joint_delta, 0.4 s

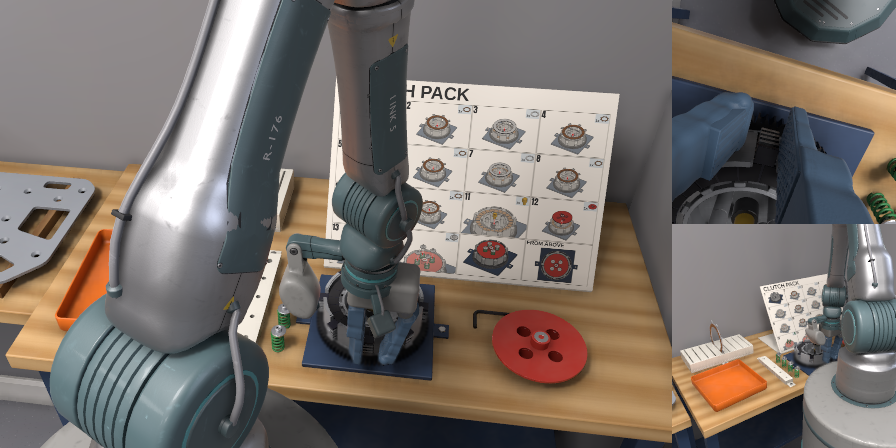R joints 10 28 144 13 9 -40, 340 -43 49, -1 4 -100, -30 95 4, 22. Torso joints 258. Camera -203 -259 754, 70 33 -64, 43 -90 0

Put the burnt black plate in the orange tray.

R496501498472503532478
